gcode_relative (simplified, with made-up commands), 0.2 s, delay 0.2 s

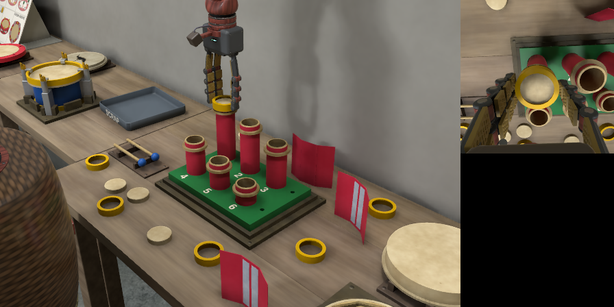R 651 120 206, 0 0 -100, 14 -99 0, 60. Base. Camera 12 -890 732, 47 73 -50, 83 -55 -2

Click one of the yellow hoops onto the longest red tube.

G91 G1 X-1.0 Y0.5 Z-4.2 A0.0 B0.0 C0.0 S51.6
